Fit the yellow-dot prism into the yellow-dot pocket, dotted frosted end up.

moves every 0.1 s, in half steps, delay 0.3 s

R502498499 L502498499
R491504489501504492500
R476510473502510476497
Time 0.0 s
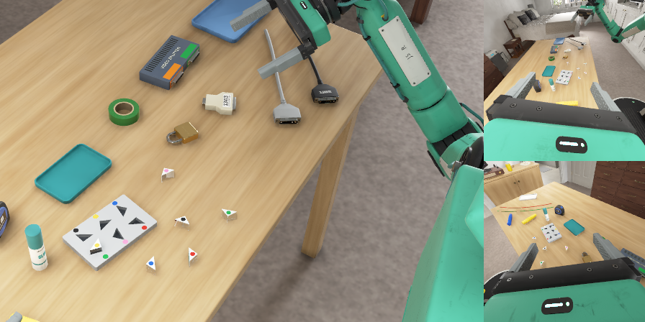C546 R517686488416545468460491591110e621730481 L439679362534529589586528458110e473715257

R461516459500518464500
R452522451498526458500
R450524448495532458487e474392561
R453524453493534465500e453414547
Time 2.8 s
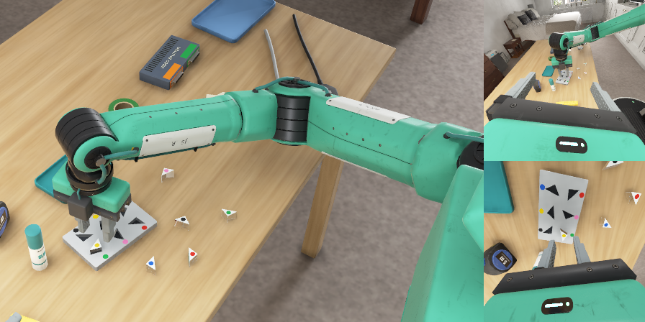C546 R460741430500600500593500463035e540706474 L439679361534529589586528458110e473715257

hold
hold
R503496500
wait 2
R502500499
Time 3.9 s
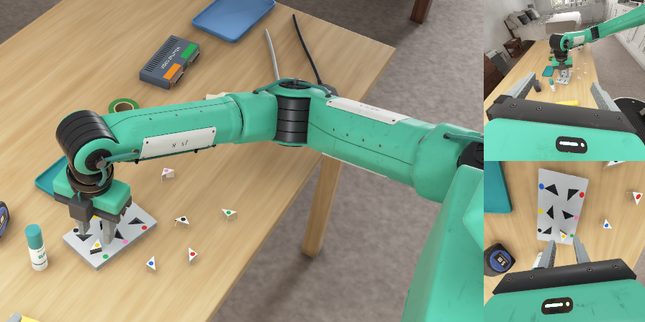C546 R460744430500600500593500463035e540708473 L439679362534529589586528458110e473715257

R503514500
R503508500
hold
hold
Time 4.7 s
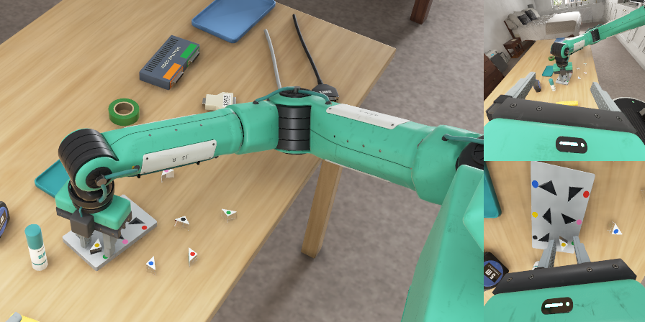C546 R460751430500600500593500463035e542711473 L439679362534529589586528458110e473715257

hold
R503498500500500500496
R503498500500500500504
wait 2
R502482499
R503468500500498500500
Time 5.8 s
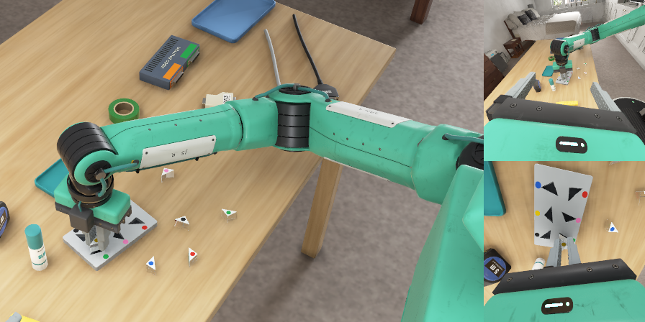C546 R460747430500600500593500464013e541709473 L439679362534529589586528458110e473715257

R504488515500430500500
R504492515500428500500
R503492513500428500500
R501494512500430500500
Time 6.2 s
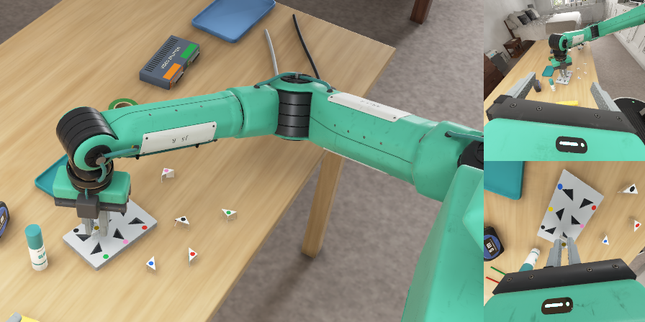C546 R460742433500600500600500508013e541704476 L439679362534529589586528458110e473715257

R503496510500430500500
R504496512500428500500
R504496512500430500500
R501498512500430500500
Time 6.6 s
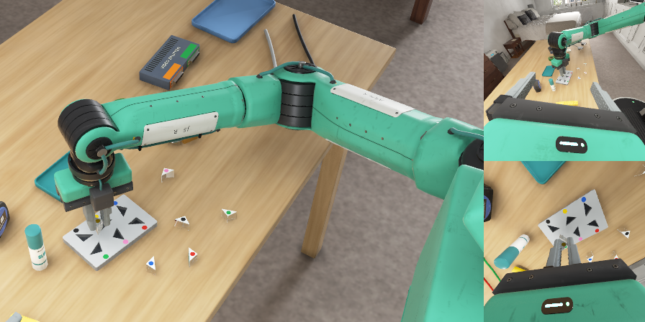C546 R460741436500600500585500553013e542701478 L439679362534529589586528458110e473715257

R501498512499428498500
R504498512499428498500
R504500512500428500500
R503502510500428500500
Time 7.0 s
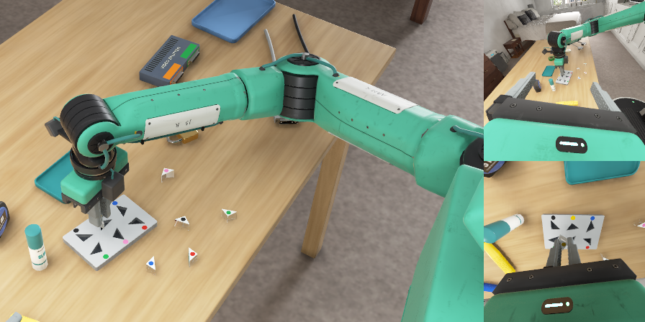C546 R460741438500600500544500590013e543698480 L439679362534529589586528458110e473715257

R503500510500430500500
R503500513500430500500
R503502513500428500500
R503504513499428498500
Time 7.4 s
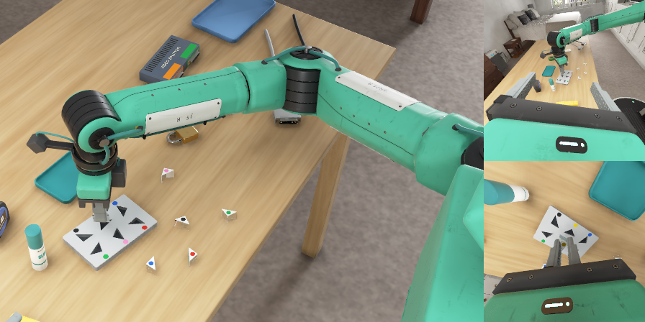C546 R460741441500600500490500600013e544695481 L439679362534529589586528458110e473715257

R503508513499428498500
R503510513500432500500
R504510512500448500500
R505512509500464500500
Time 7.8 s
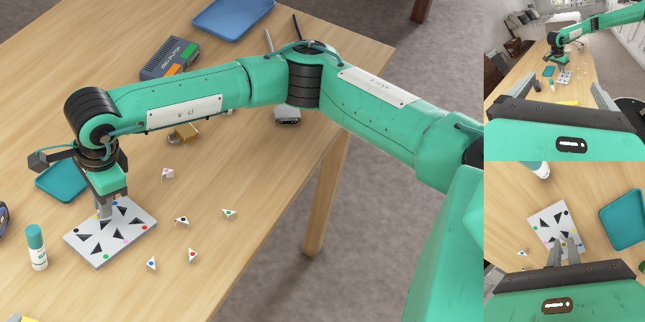C546 R460742444501600500439500580013e545693483 L439679362534529589586528458110e473715257

R504508505500482500500
R501502502500494500500
hold
hold
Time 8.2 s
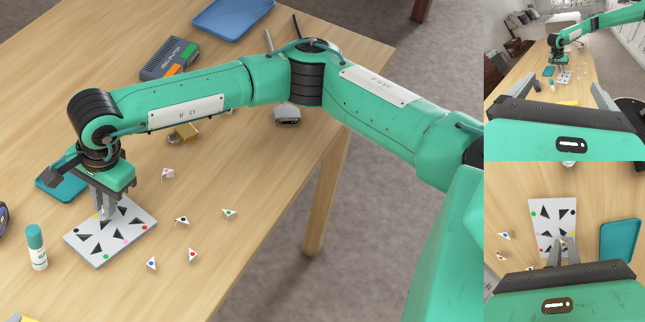C546 R461745446500600500415500553013e546693484 L439679362534529589586528458110e473715257

R499504493
R496510488
R497512490
R499508496
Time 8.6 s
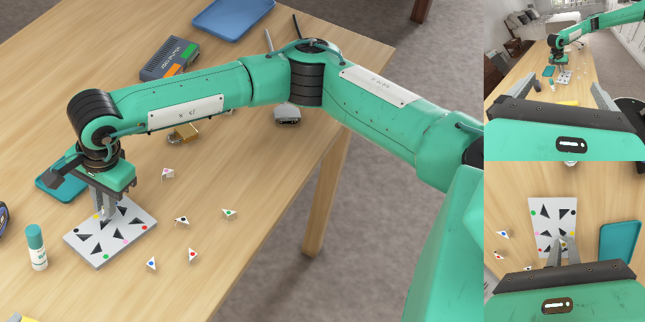C546 R461746446500600500415500552013e546693484 L439679362534529589586528458110e473715257

R502506499
R502504499
R502506499
R503506500
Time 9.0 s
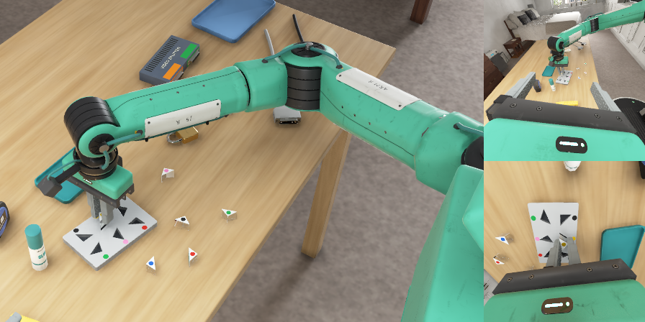C546 R460748445500600500415500553013e545694483 L439679362534529589586528458110e473715257

R503508500
R503508500
R502504499
hold
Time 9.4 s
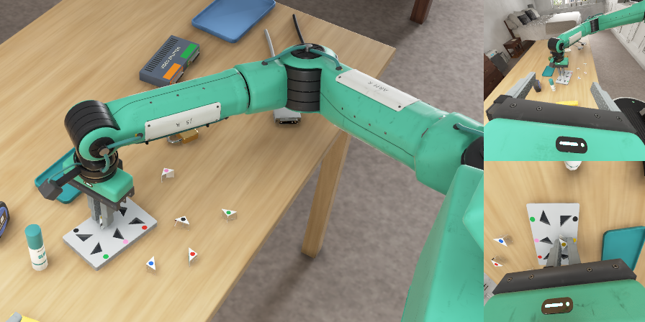C546 R460750444500600500415500553013e545695482 L439679362534529589586528458110e473715257

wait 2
R501498502500500500521
hold
R502498499
hold
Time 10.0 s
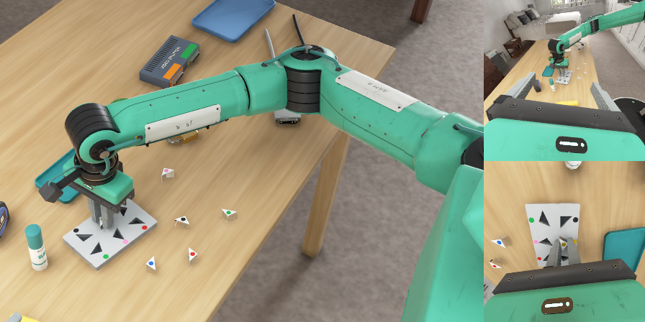C546 R460751444501600500415500553013e545695482 L439679362534529589586528458110e473715257

R502488499
R503472500
R504450499501500504500
R506430498503500513500
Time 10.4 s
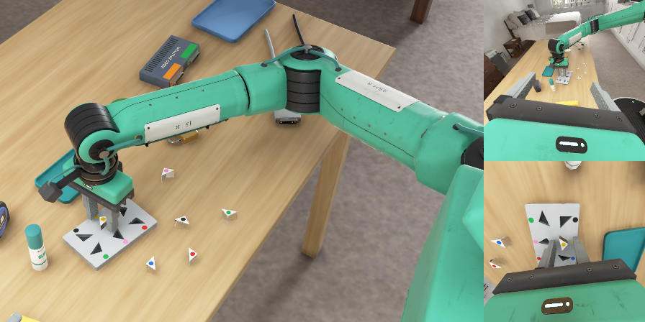C546 R460751444501600500415500553034e545695482 L439679362534529589586528458110e473715257

R510422497506500521500
R515432496508500527500
R519440492508500529500
R527438492508500529500
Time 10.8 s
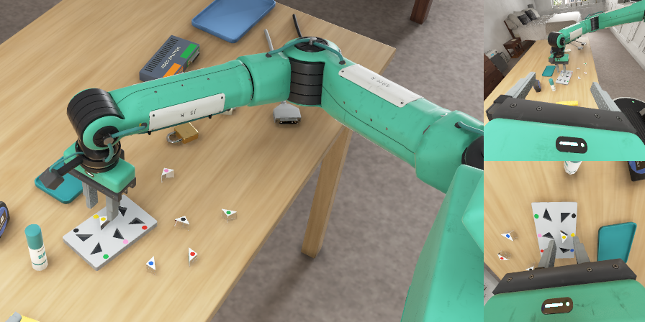C546 R460741444496600501415496553034e546691485 L439679362534529589586528458110e473715257

R533446490508500524500
R533458490505500514500
R525472493502500506500
hold
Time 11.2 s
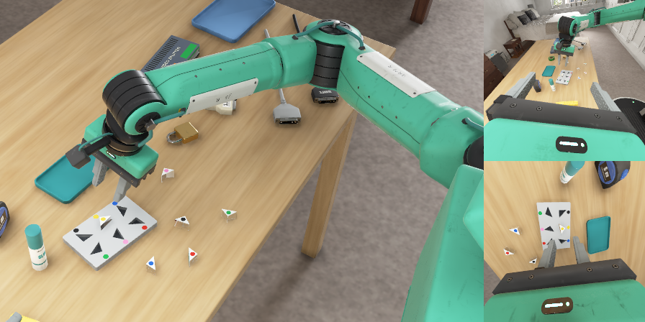C546 R464727443474596507418474552034e555687491 L439679362534529589586528458110e473715257

hold
hold
hold
L503498498
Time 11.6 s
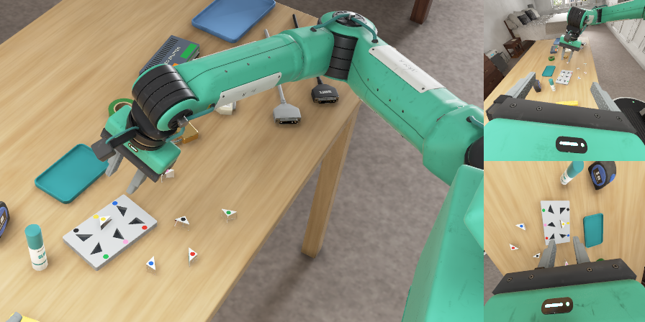C546 R469721442468594510420467551034e559685493 L439679362534529589586528458110e473715257

hold
hold
hold
hold
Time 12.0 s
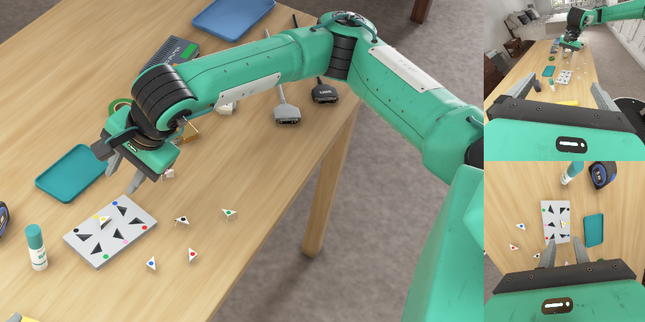C546 R469721442468594510420468551034e559685493 L439679361534529589586528458110e473715257

hold
hold
hold
hold
